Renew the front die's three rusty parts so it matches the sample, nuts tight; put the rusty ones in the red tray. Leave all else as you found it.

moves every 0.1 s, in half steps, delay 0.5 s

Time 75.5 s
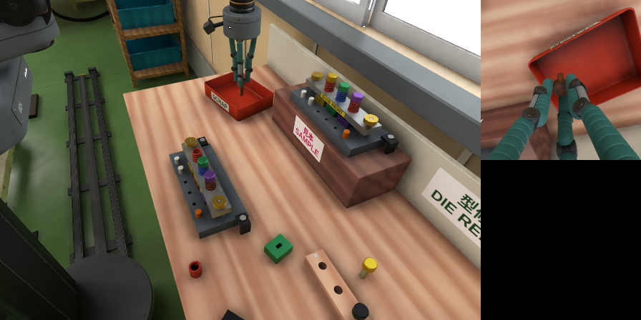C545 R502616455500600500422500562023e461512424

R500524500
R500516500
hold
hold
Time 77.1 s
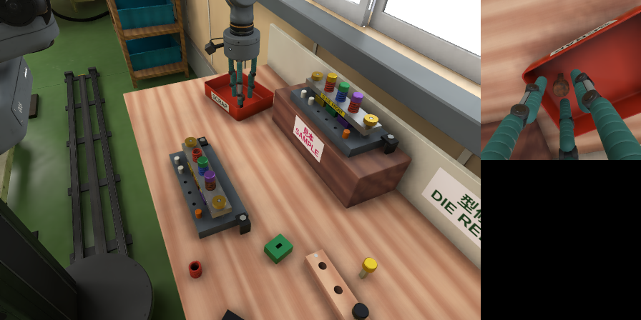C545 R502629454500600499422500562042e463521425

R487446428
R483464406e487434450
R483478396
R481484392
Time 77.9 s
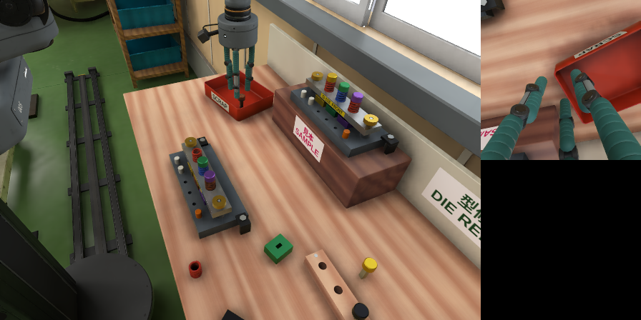C545 R499615439501600500422501562042e460503416

R481488392
R481486394
R481486394
R481488394
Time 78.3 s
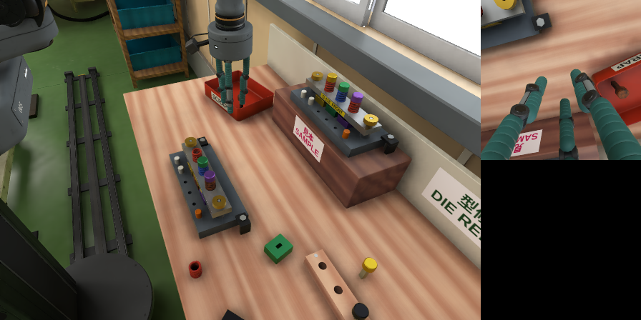C545 R495612416501600500421500561042e459493403

R481490396498498502500
R483492398
R483502408
R487512424
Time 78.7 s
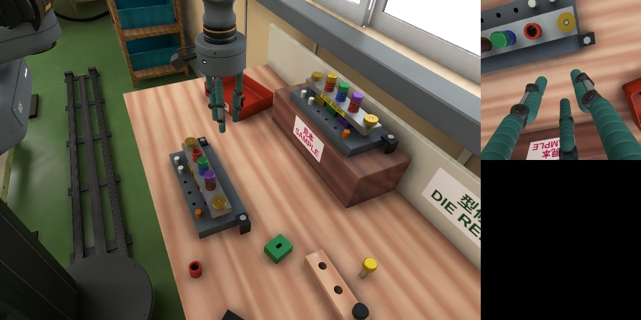C545 R491609394500600500421500561042e458486389

R491518452
R496520478
R500514496
hold
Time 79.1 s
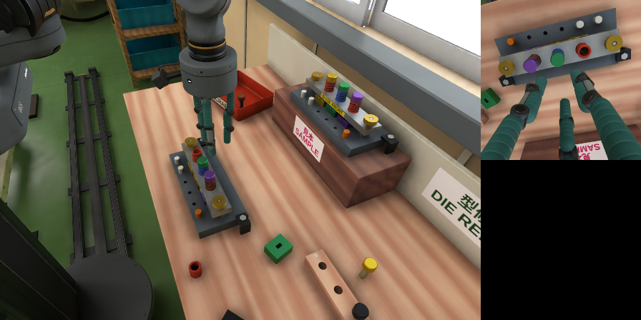C545 R487607371500600500420500560042e457482374

hold
hold
R500514500
R500528500
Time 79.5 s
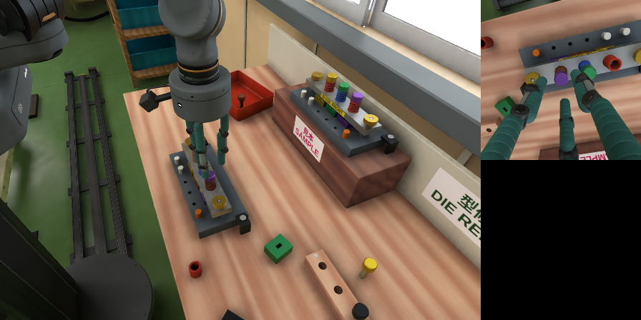C545 R485610360500600500420500560042e459483365

R500530500
R500526500
R500518500
R500512500500500500476
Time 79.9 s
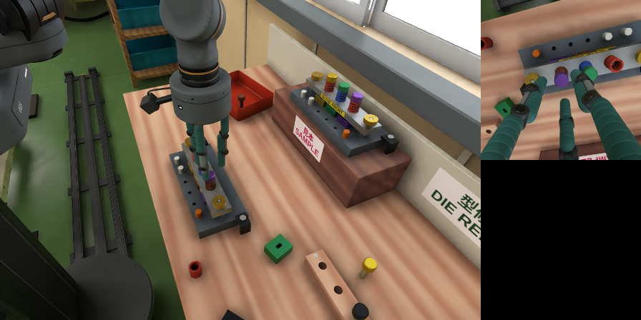C545 R485611360499600499420500560042e460484365

R500508500
hold
hold
hold
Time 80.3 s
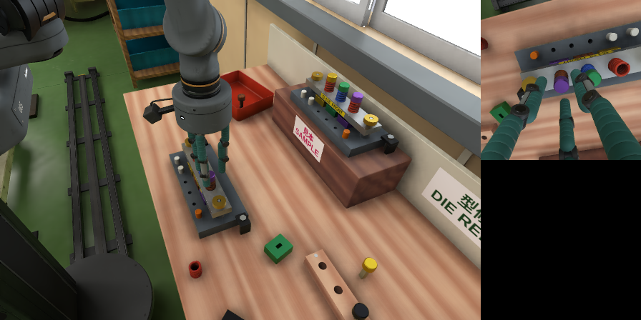C545 R485617360499600499420500560042e464488365

hold
R500484500
R500466500
R500448500
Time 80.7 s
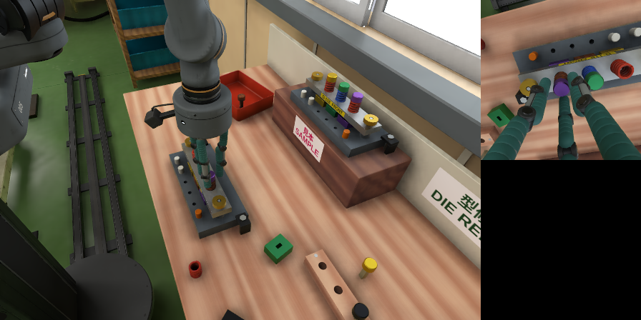C545 R485619360499600499420500560027e465489364

R502436498
R522436484
R544448468
R567476449502500500500
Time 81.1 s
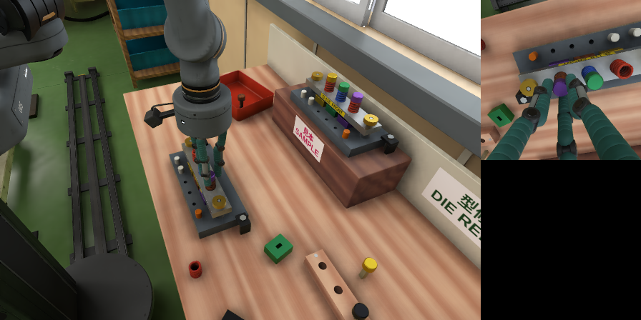C545 R485617360499600499420500560023e464488365

R583500437
R587514435
R587518435
R587520435
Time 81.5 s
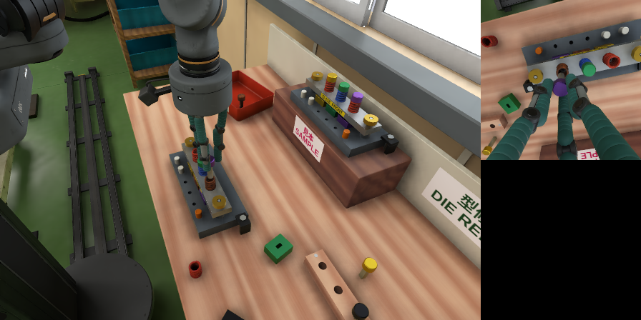C545 R487603358500600499420500560023e456480364

R587520435
R587520435
R587522435
R585526437
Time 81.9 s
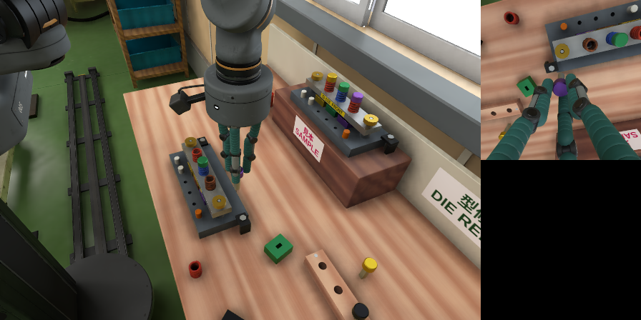C545 R504603345498600500420499560023e468488353

R579530443
R567538451
R552544461
R532540478
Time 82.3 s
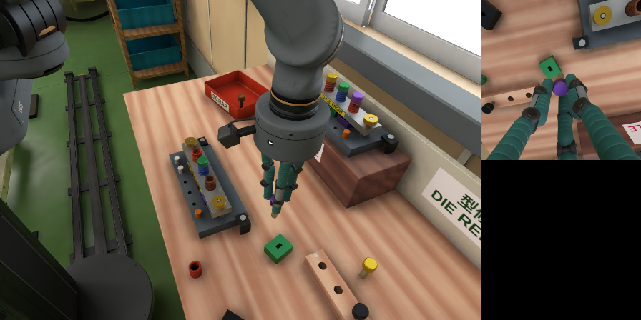C545 R520607333498600500420499560023e476497345

R514530492
R504514502
R500504502
R500500500500500498500
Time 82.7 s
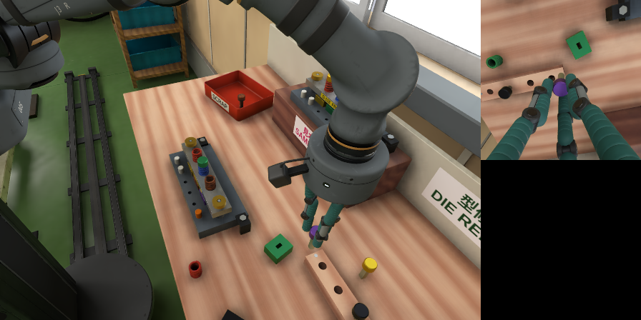C545 R538615319498600500420499560023e487520333

hold
hold
hold
hold
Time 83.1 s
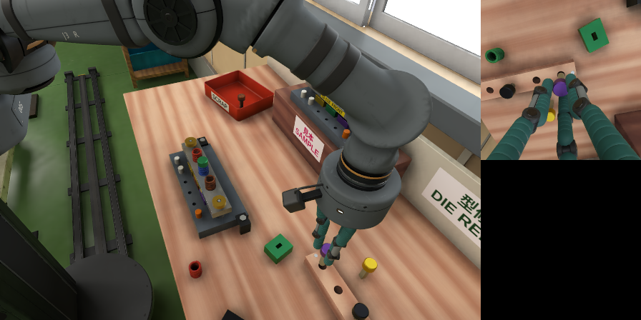C545 R541620317500600500420500560023e488524332

R502506500
R504514500
R504524500
R502528500
R500526500
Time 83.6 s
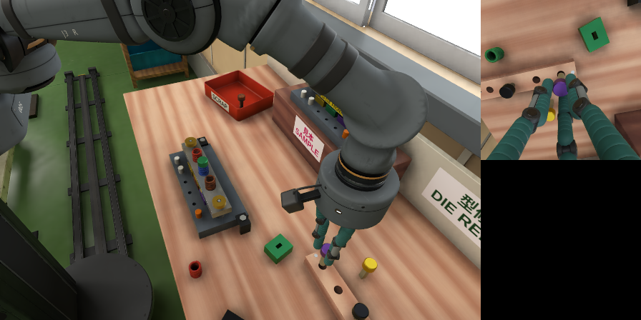C545 R541620317501600500420500560023e488523332

R502520500
R502518500
R500514498
R500508498
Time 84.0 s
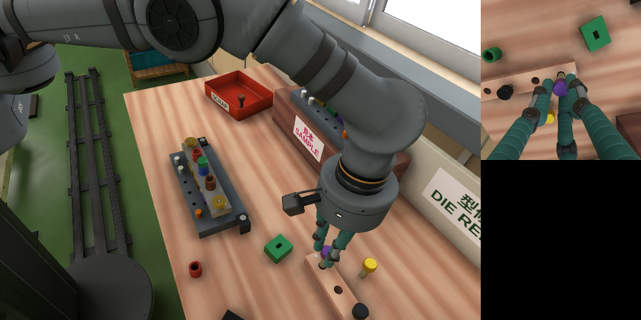C545 R541623317500600500420500560023e489526332

hold
hold
R500502500500500500519
hold
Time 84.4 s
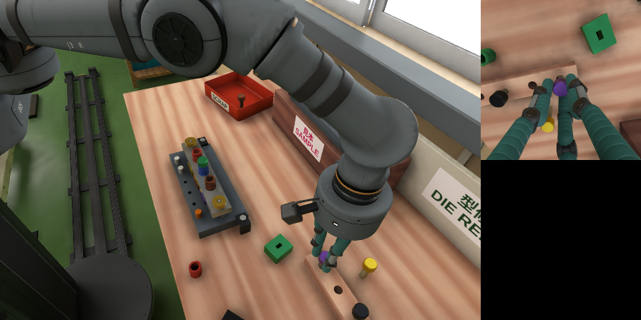C545 R541628318500600500420500560023e489530331

hold
hold
R500498500
hold
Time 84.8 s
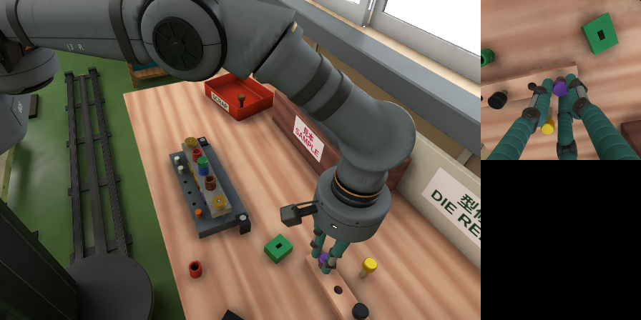C545 R541629317501600500420500560023e489531331

hold
hold
R500484500
R496466502
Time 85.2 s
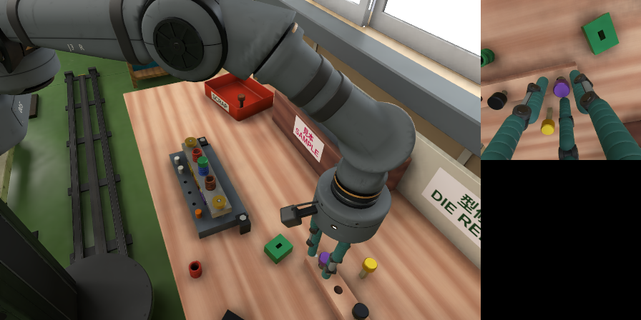C545 R541629317501600500420500560042e489531331

R482448512
R464440528e480424534
R442450545498500502500e469412548
R423466561e463410552
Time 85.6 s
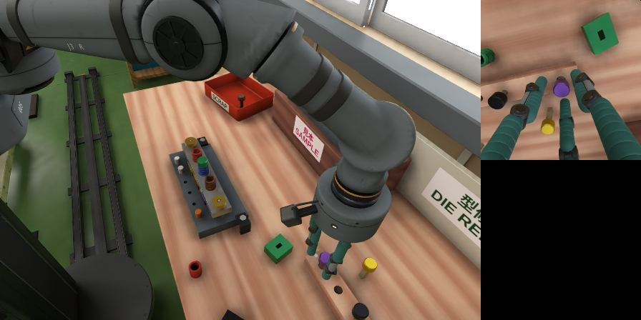C545 R541629317501600500420500560042e489531331

R415478565e457418554
R411484563e455430552
R411488565e457442550
R411488565e455450550
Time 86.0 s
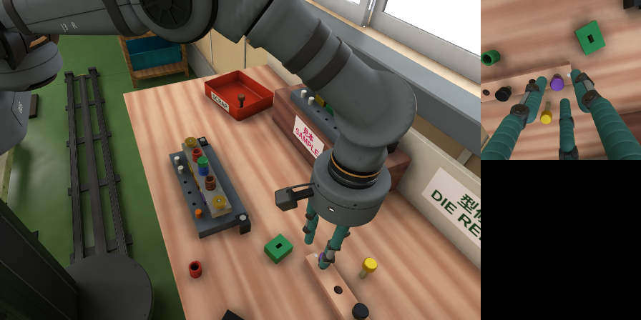C545 R538620320501600500420501560042e487519335

R411488565500500504500
R411488565
R415492565
R419496561
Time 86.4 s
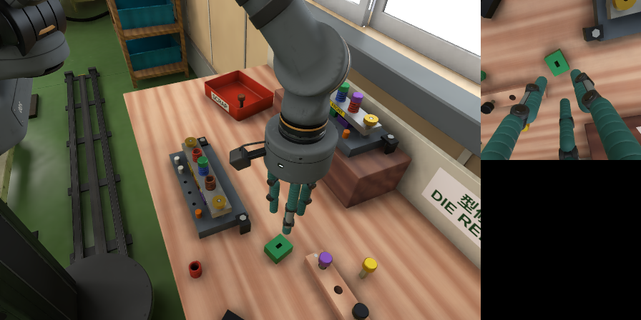C545 R521614333501600499420501560042e477501346

R425504555
R440514545
R466522526
R488524510
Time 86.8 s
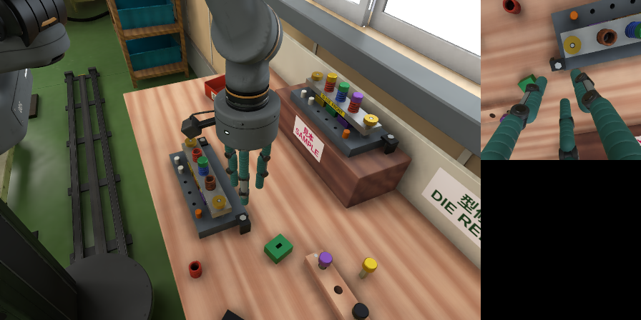C545 R500611349501600499420501560042e465488359

R498516500
R500506500
hold
hold
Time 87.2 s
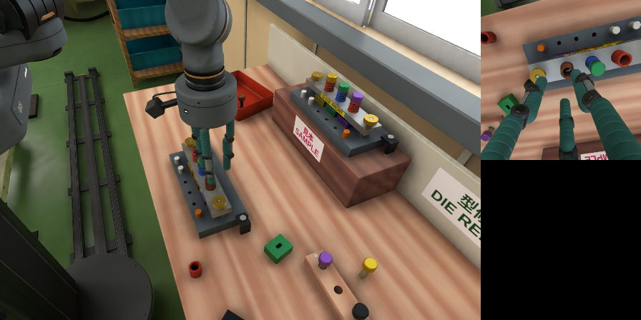C545 R485612360500600499420501560042e460486366

R500516500
R500532500
R502536500
R502530500
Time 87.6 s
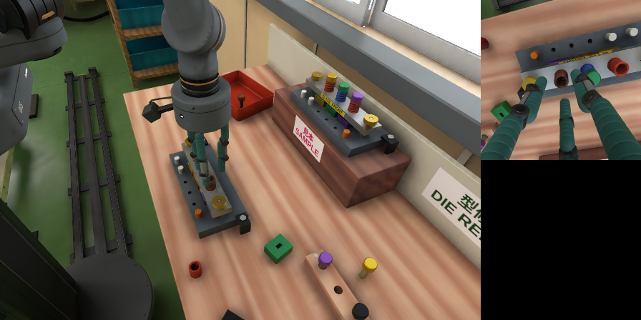C545 R485615360500600499420500560042e462487365

R500522500
R498514500500500500476
R498508500
hold
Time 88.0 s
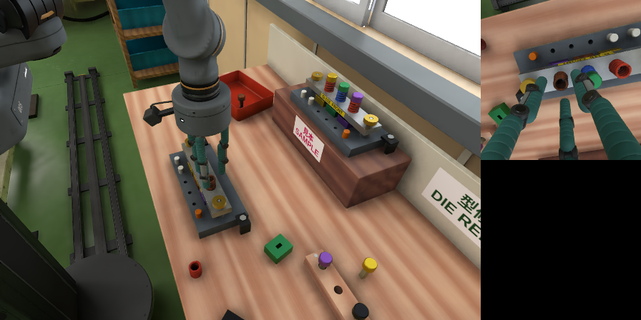C545 R484618360499600499420500560042e464490365

hold
hold
hold
R500500500
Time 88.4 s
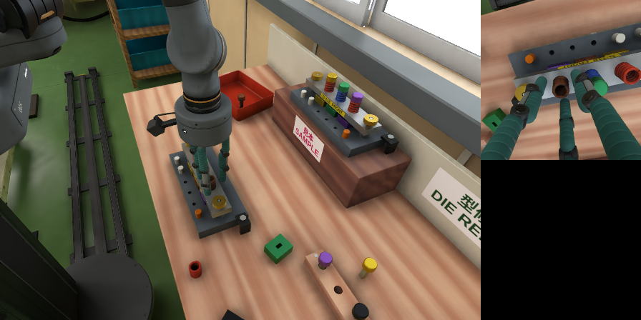C545 R484624360499600499420500560042e467494364

hold
hold
R500484500
R500462502
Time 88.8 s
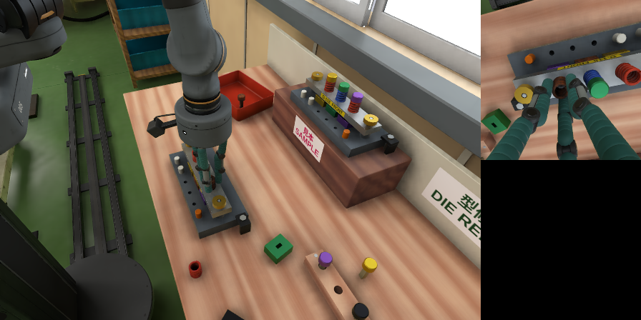C545 R485624360499600499420500560023e467494364

R500434514500508500500
R502418534502516500500
R503428564500530502500
R505452592500544502500
R507482608500552500500
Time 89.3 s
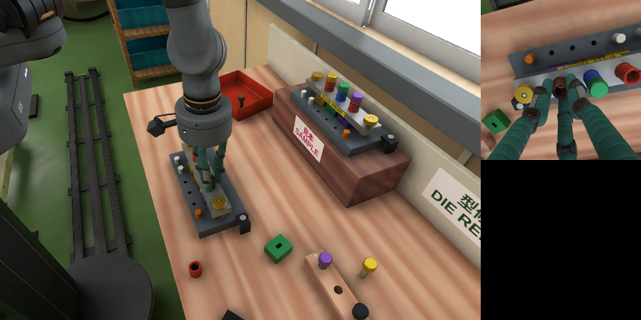C545 R485623360499600499420500560023e467493364

R509504612500554500500
R507514612502556500500
R507516612502556498500
R507518612502556498500
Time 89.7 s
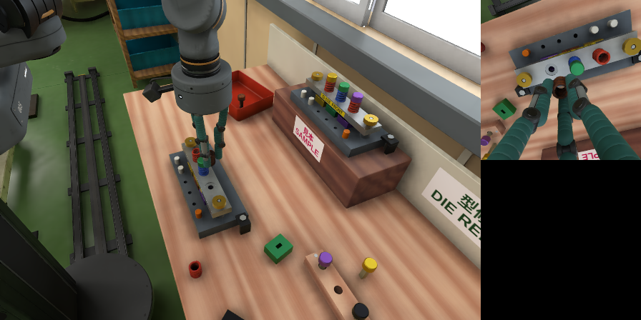C545 R485608367499600500428500570023e457483371

R507518614502556498500
R507516612502556498500
R507516612500556498500
R507516610500556498500
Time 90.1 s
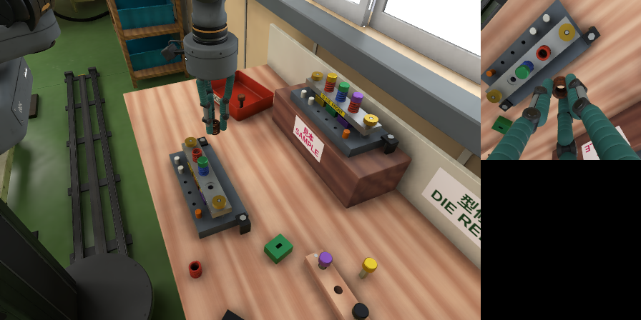C545 R487607390498600499461500592023e454484388

R507516612502556498500
R507516610502556498500
R507516610502556500500
R509518610502556500500
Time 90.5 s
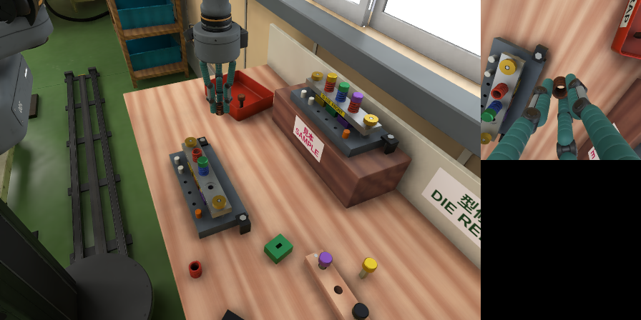C545 R488610414499600499501501600023e454491403

R509520604502552498500
R507526592502546498500
R505530576502538498500
R506530546502524498500
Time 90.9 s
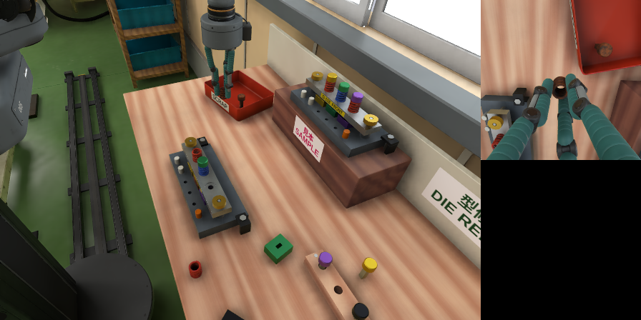C545 R490614441499600499546502589023e453503421

R504526520502512498500
R502516504
hold
hold
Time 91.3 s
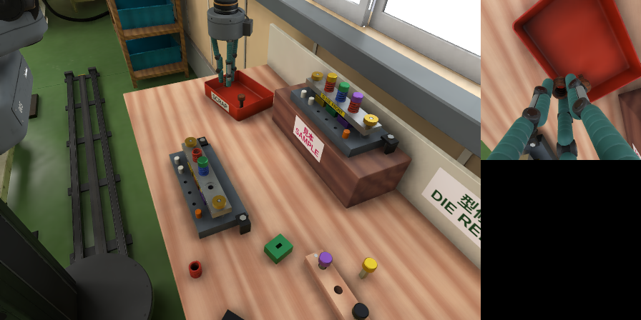C545 R491619462499600499575502566023e453517432

hold
R502512500
R502524500502502500500
R502540502
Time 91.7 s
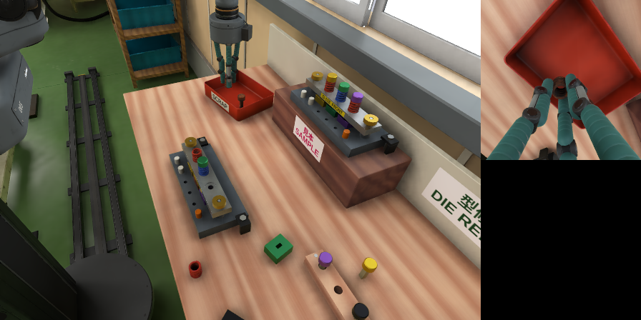C545 R491624467500600499580500560023e453521434

R500548502
R500546500
R500536500
R502524500
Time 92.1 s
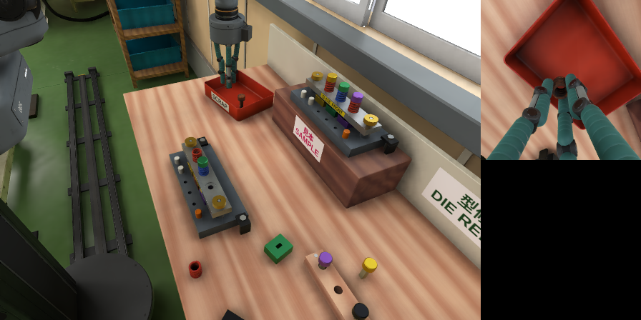C545 R491625467500600500580500560023e453521434

R500516500
R500508500
hold
hold
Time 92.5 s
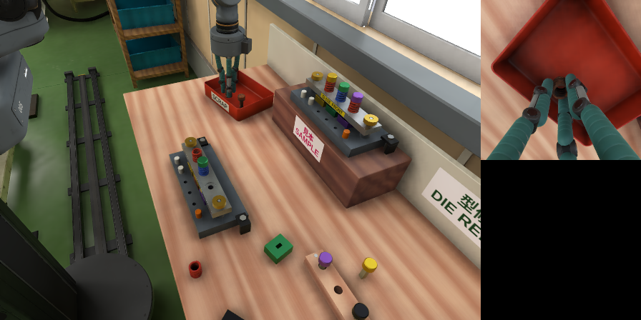C545 R491634467500600500581500559023e455528434

R500502500500500500519
hold
hold
hold
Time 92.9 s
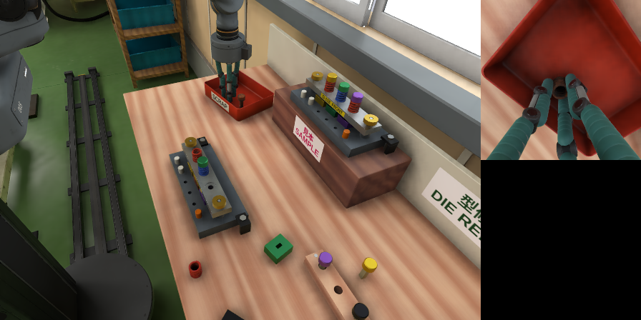C545 R492638467500600500581500559023e455531434

R500498500
hold
hold
hold
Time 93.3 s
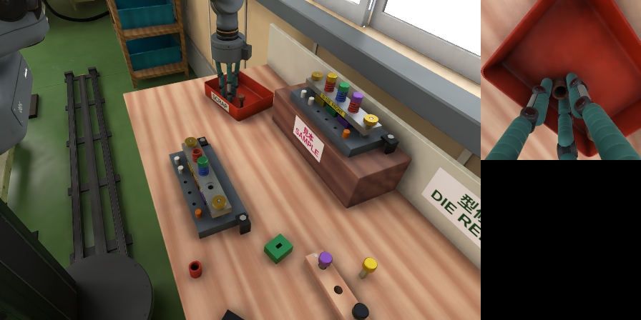C545 R492638467500600500581500559030e455531435

R500484500
R500466500500500500503
R500448500
R498438494500504500500
R488440466498524500500e480438484
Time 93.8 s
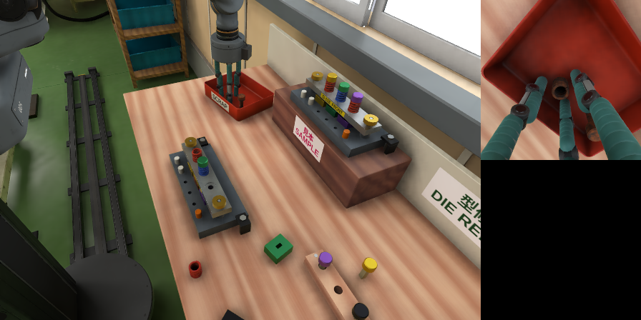C545 R492638467500600500581500559042e455531434

R479450432498546502500e474434470
R473466410500562502500e474434456
R471476400500570502500
R469484396498572502500
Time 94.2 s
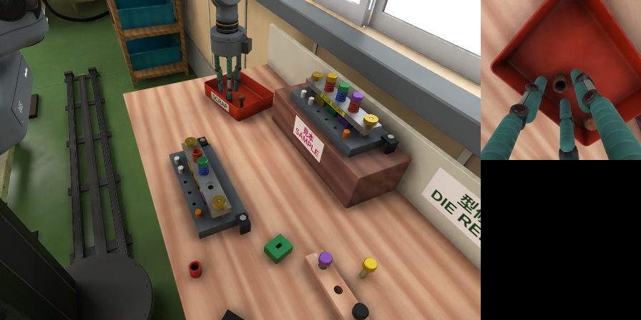C545 R492631467500600501581500559045e454525434

R471488396498572502500
R469488396498574502500
R469486396498574502500
R469486396496572502500
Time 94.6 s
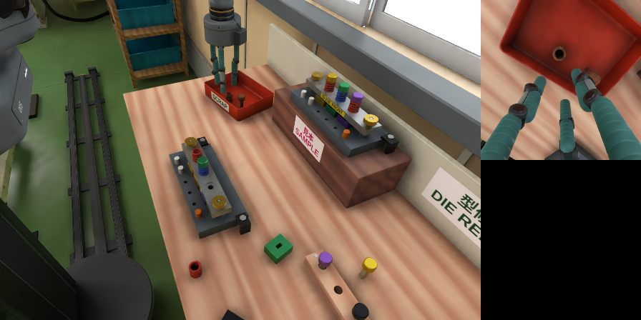C545 R488620455500600501594499533045e449511428

R469488396496572502500
R471490400498570502500
R471494402498568502500
R475502410498562502500
